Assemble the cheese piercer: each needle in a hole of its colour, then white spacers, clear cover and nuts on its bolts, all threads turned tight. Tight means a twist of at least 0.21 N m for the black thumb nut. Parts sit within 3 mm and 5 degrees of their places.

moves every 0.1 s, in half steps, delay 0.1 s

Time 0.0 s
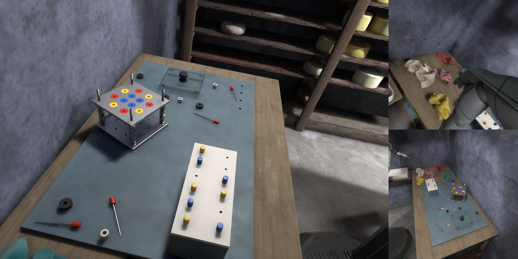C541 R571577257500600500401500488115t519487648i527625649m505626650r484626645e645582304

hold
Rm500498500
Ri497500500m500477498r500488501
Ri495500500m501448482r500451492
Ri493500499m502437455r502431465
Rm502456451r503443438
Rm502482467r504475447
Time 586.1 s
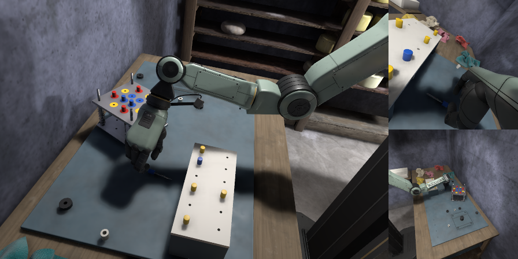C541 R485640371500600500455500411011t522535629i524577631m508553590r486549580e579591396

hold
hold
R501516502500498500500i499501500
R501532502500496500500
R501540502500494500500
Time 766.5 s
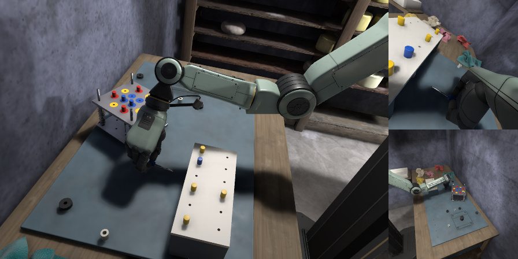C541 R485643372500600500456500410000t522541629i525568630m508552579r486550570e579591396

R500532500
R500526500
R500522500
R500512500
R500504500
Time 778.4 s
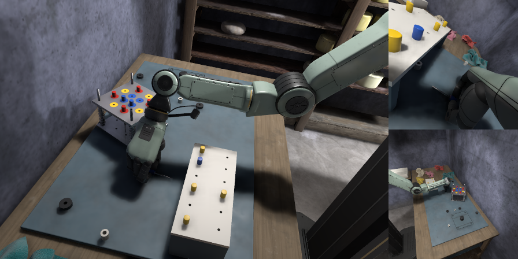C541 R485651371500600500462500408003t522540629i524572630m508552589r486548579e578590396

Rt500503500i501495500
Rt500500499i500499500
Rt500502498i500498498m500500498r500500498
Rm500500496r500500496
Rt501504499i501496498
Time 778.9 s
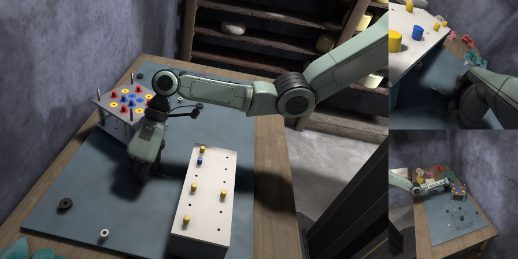C541 R485651371500600500462500408001t522541628i525568631m508552589r486548579e578590396

R500494500m500500496r500500497
R500486500m500500496r500500497
R500480500i500497499m500500496r500500497
R498478501m500500496r500501497
R500476500
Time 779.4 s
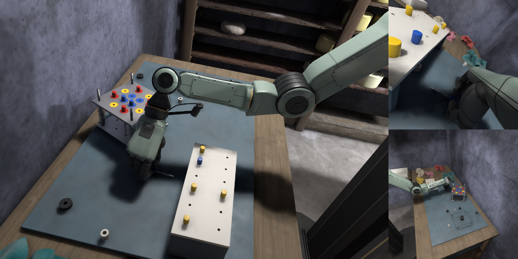C541 R485649371500600500462500408000t522541628i525568631m508553582r487549573e578590396

R500468500t500504498m500501497r500501498
R500470500500504500500
R500478500500508500500i501496498r500501498
R499500498500510500500
R499524498500508500500
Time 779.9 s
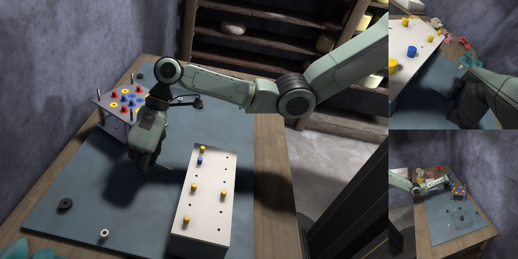C541 R485641372500600500459500409000t522542628i525568631m508554578r486550570e578590396

R500536500499506498500
R500530500
R498522501
R500520500
R500514500
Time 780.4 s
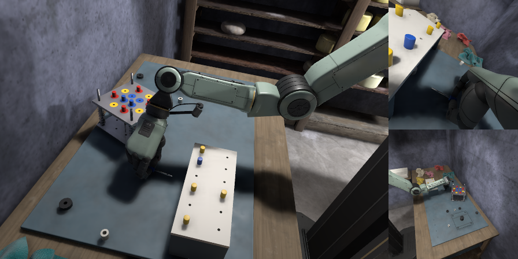C541 R485649371501600500455500411000t522542628i525568631m508554578r486551569e579591396

R500508500
hold
hold
Rt501503499i501497498
Rt500501500i500499500
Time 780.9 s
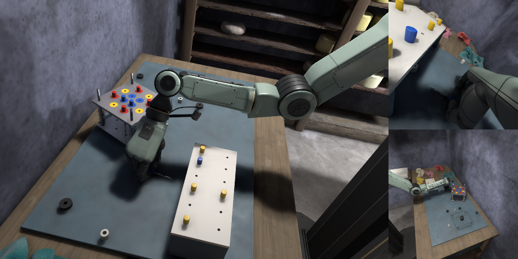C541 R485651371501600500455500411000t522542628i525568631m508554578r486551569e579591396

Rt500499500i500501500
hold
Rt500499500i500501500
Rt500499500i500501500
Rt500497500i499503500
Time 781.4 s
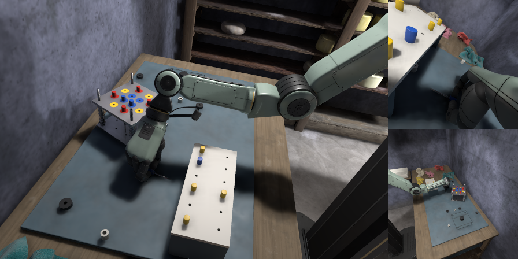C541 R485651371501600500455500411002t522540628i525569631m508554578r486551569e579591396

Rt500494500i499508499m500499503r500499503
Rt500495500m500499507r500499506
Rt500498500m500499508r500498507
Rm500500507r500499506
Rr500499504
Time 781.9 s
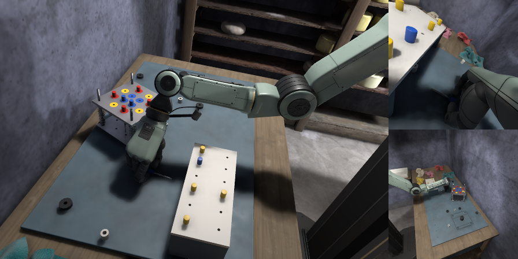C541 R485651371501600500455500411010t522535628i524577630m508552586r487549576e579591396

Rm500500503
Rr500500501
Rr500500501
hold
R500496500
R500484500
R500472500
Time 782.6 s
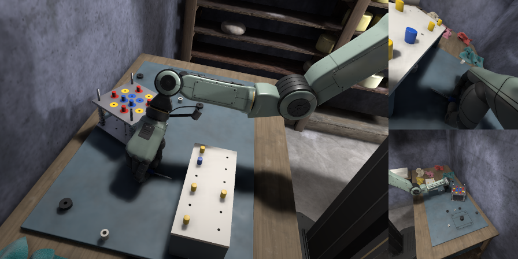C541 R485650371501600500455500411010t522535628i524577630m508552589r487548580e579591396

R503460500
R503452500
R500456500
R497464500
R500480500500500500500
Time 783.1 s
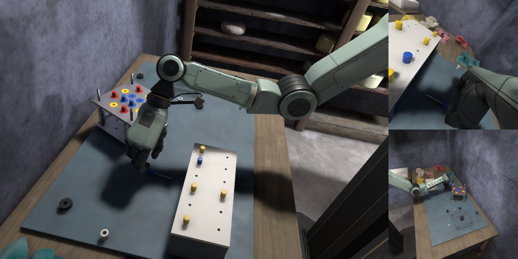C541 R485639371500600500455500411010t522535628i524577630m508552589r487548580e579591396

R500494500
hold
hold
R498516501500492500500t500499500i499501500
R496530501500484500500
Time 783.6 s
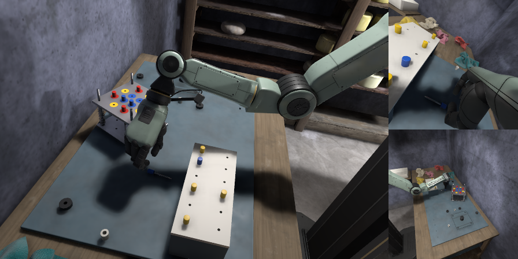C541 R485637371500600500455500410010t522535628i524577630m508552589r487548580e579591396

R494538499500482500500
R493540500500482500500
R496538501500488500500
R500530500
R502524499
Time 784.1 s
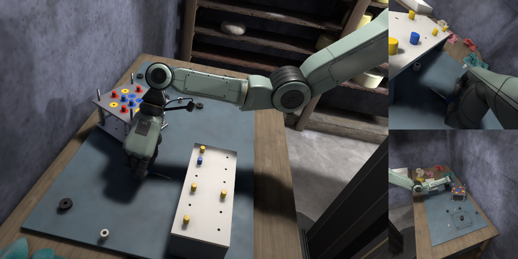C541 R483648372501600500469500405011t522535628i523578630m508552589r487548580e573586396

R500518500
R500510500
hold
hold
hold
Rt500501500i500499500
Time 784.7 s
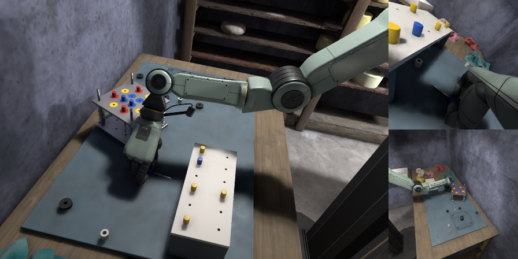C541 R484651371500600500468500405011t522535628i523578630m508552589r487548580e573586396

Rt500505500i500495500
hold
Ri500495500
Ri500495500
Ri500495500
Rt500501500i500495500
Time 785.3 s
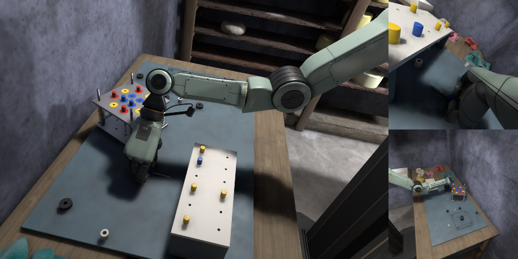C541 R484651371500600500468500405003t522540628i524572630m508552589r487548580e573586396

Rt501503500i501495500
Rt500504500i500499500
Rt500501499i500499499
Rt501502498i501497497m500500496r500500497
Ri501496498r500500496
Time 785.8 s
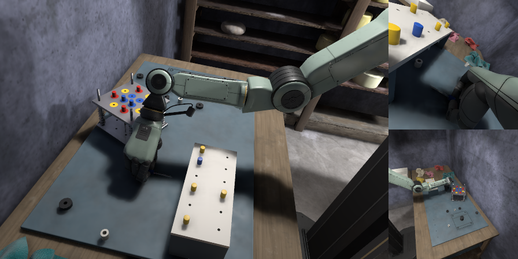C541 R484651371500600500468500405000t522541629i524569631m508552589r487548580e573586396

R500498500t501503499i501496499m500500496
R500490500m500500496r500500496
R500482500t500504499m500500496
R500478500i500496498m500500496r500500497
R500476500m500500496r500501497
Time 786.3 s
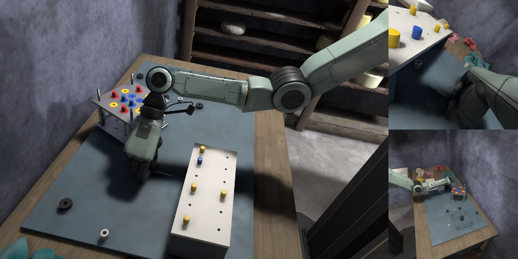C541 R484649371500600500468500405000t522541628i525567631m508552583r487548574e574586396

R500472500500498500500
R502466499500494500500m500501498r500501498
R504472499500490500500
R506488498500488500500r500502499
R504512499500488500500
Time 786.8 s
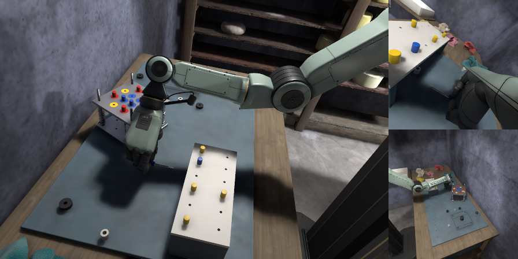C541 R484641371500600500472500404000t522541628i525567631m508553578r487549570e573586396

R504532499499490498500
R503534500499494498500
R500528500
R500522500
R502518499
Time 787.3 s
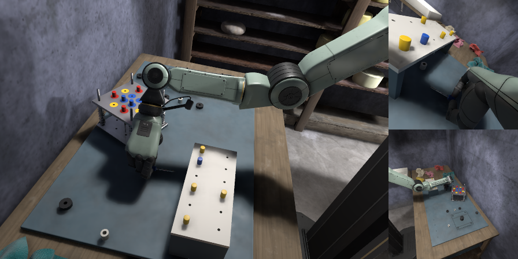C541 R485648371501600500480500402000t522541628i525567631m508553578r487551569e571584397

R500510500501500502500
R500504500
hold
hold
Rt500503499i500497499
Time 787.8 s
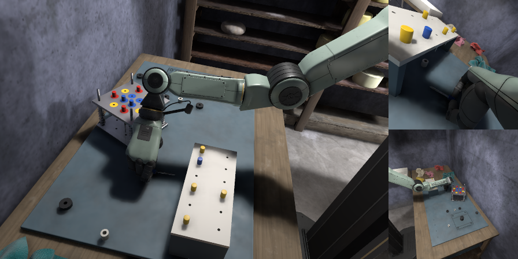C541 R485651371500600500480500402000t522541628i525567631m508553578r487551569e571584396

Rt500501500i500499500
Rt500499500i500501500
hold
Ri500501499
Rt500499500
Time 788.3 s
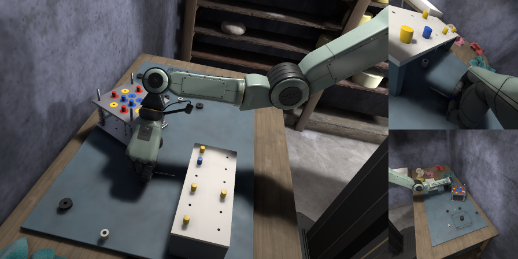C541 R485651371500600500480500402002t522540629i524568631m508553578r487551569e571584396

Rt500496500i499503500
Rt500493500i499508500m500499503r500499503
Rt500495500m500499507r500498506
Rt500499500m500499508r500498507
Rm500500507r500499506
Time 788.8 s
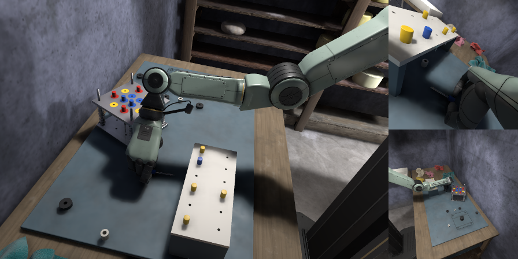C541 R485651371500600500480500402011t522534628i524575630m508552582r487550573e571584396

hold
Rm500500503r500500502
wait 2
Rr500500501
R500496500
R500484500
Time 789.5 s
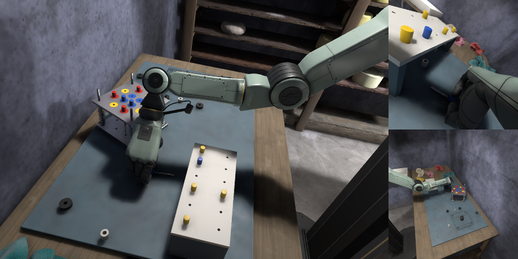C541 R485651371500600500480500402010t522535628i523577631m508552590r487549579e571584396

R500472500
R500460500
R501452502
R500456500
R500466500
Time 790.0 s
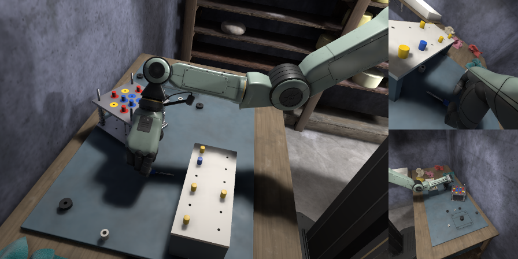C541 R485642371500600500480500402010t522535628i523577631m508552590r487549580e572584396

R500480500
hold
hold
hold
R500514500500496500500i500501500
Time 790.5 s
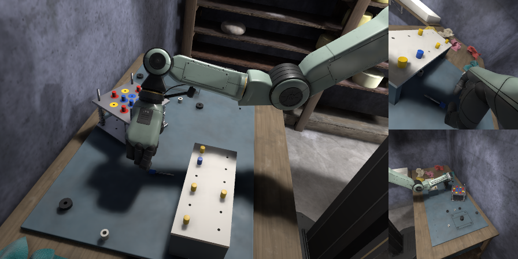C541 R485637371500600500480500402010t522535628i523577631m508552590r487549580e572584396

R503530500500492500500
R503540500500492500500
R501542502500492500500
R501538502500494500500
R500532500
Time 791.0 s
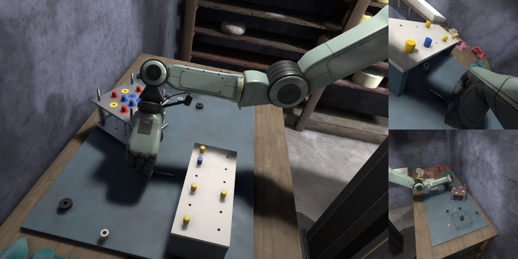C541 R485646371500600500486500401010t522535628i523578631m508552590r487549580e570582397

R500524500
R500516500
R500508500
hold
hold
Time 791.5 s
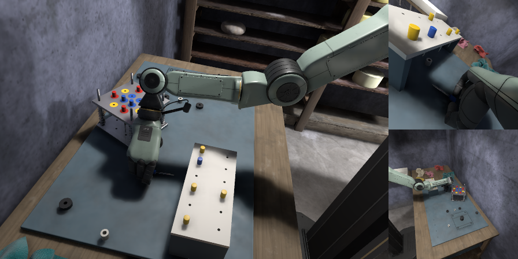C541 R485651371500600500487500401010t522535628i523578631m508552590r487549580e569581397

Rt500501500i500498500
Rt500505500i500495500
hold
Ri501495500
Ri501495500
Ri501495500
Rt500502500i500495500
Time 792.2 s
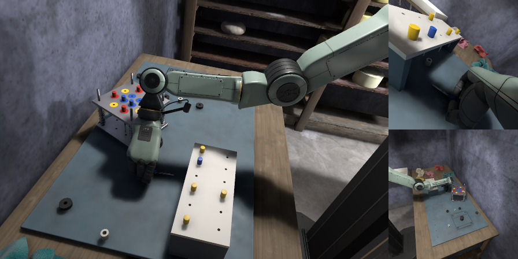C541 R485651371500600500487500401002t522540628i524571631m508552590r487549580e569581397

Rt501504500i499500500
Rt501501499i500499499m500501499r500500499
Rt501502498i501497497m500500497r500500496
Ri501496498m500499496
R500492500t500503499i501495499m500500496r500500496
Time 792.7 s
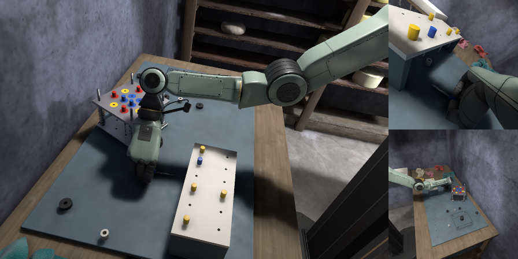C541 R485651371500600500487500401001t522541628i524569630m508553588r487549578e569581397

R500482500i500496499m500500496r500500497
R500478500m500500496r500500497
R502478499t500504499m500500496r500501497
R500472500m500500496r500501497
R500468500500502500500
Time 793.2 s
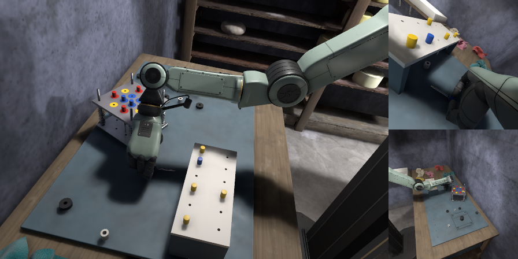C541 R485647371500600500486500401000t522541628i525567631m508552582r487549572e570582397

R499474498500506500500m500501498r500501498
R499486498500508500500
R497510500500508500500
R498532501499506498500
R500534500499504498500
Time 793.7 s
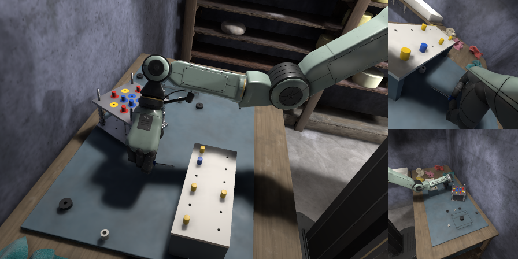C541 R485643371500600500481500402000t522541628i525567631m508553578r487551570e571584396

R500526500
R500522500
R500518500
R500510500
hold
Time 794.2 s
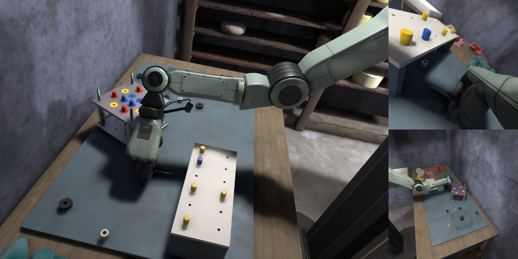C541 R485650371501600500480500402000t522541628i525567631m508553578r487551570e571583397

hold
Rt501503499
Rt500501500i500499500
Rt500499500i500501500
hold
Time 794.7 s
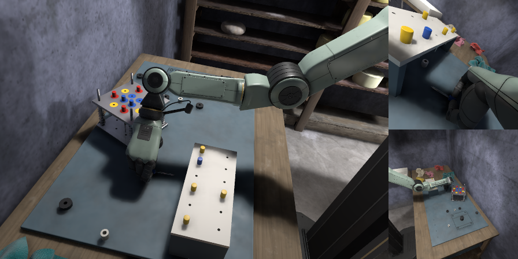C541 R485651371500600500480500402001t522541629i524568631m508553578r487551570e571583397

Rt500499500
Rt500499500i500501500
Rt500497500i499503500
Rt500494500i499508499m500499503r500499503
Ri499507500m500499507r500499506
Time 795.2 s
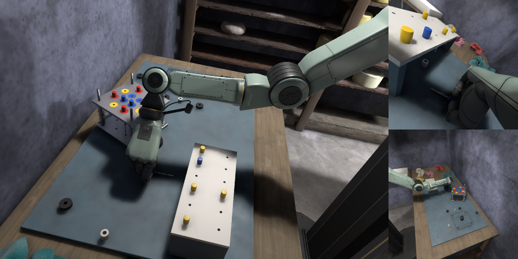C541 R485651371500600500480500402005t521538629i524571631m508553578r487551570e571583397

Rt501498500m500500507r500499507
Rt501501500i500502500m500500507r500499506
Rr500499504
hold
Rm499500501
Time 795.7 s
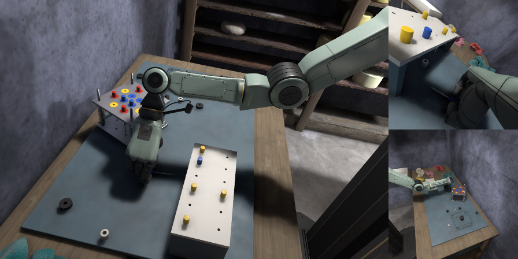C541 R485651371500600500480500402010t522536629i524577630m508552589r487548579e571583397

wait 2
R500496500
R500486500
R500472500
R500458500
R500452500
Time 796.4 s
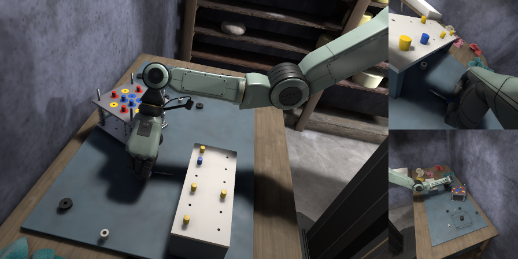C541 R485646371500600500479500402010t522536629i524577630m507552589r487548579e571584397

R500456500
R500466500500500500500
R500482500
R500494500
hold
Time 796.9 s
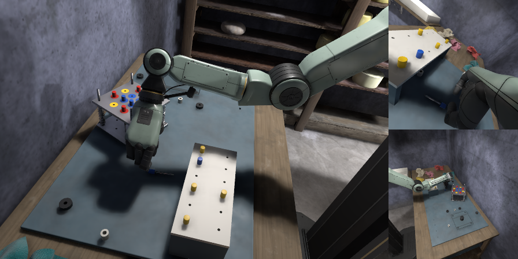C541 R485637371500600500479500402010t522536629i524577630m507552589r487548579e572584396

hold
R500516500500498500500t500499500i500501500
R501532502500494500500
R500540503500492500500
R498540504500494500500
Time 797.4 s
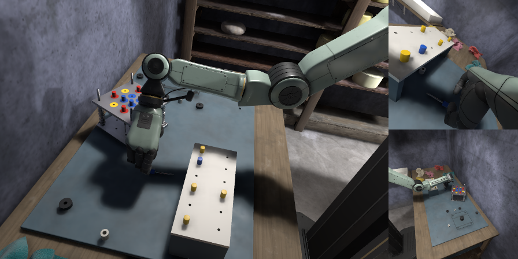C541 R485642371500600500482500402011t522535629i524578630m507552589r487548579e571583397

R498538501
R500532500
R502524499
R502516499
R500508500
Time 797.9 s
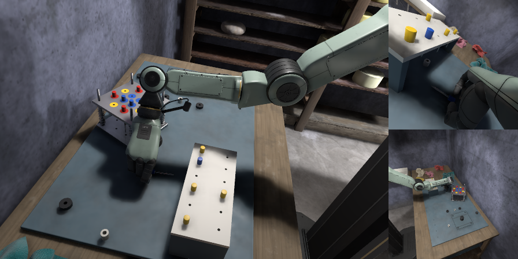C541 R485651372501600500484500401011t522535629i524578631m507552589r487548579e569581397

hold
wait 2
Rt500502500i500498500
Rt500505500i500495500
hold
Ri500495500
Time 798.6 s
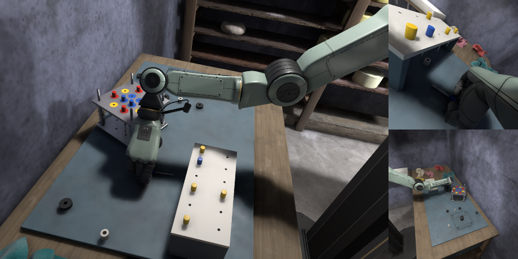C541 R485651372500600500484500401006t522538629i524575631m507552589r487548579e569581397

Ri501495500
Rt500501500i501495500
Rt500501500i501495500
Rt500503500i500495500
Rt500500499i500499499
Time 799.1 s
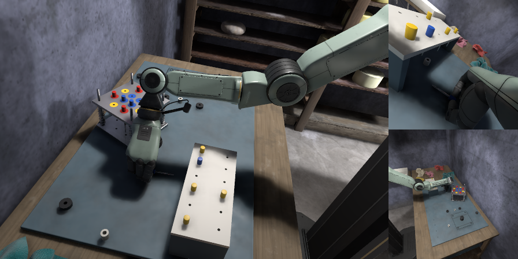C541 R485651372500600500484500401001t522540629i525569631m507552589r487548579e569581397

Rt500502498i500498498m500500499r500500499
Rt501503498i501497498m501500496r500500496
R500490500t501504499
R500480500i500497499m500500496r500500496
R500474500m500500496r500500497
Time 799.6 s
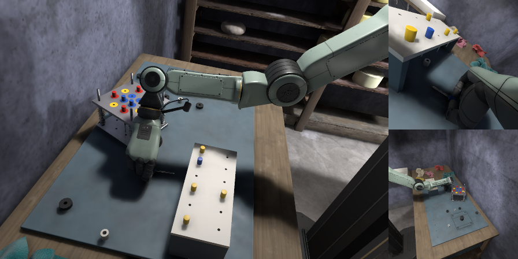C541 R485650372500600500484500401000t523541628i525568630m508552585r487549575e569582397

R500474500i500496499m500500496r500500497
R500466500500502500500t500504499i501496498m500500496r500501497
R502464499500504500500
R500488497500506500500m500501498r500501498
R500520497500506500500
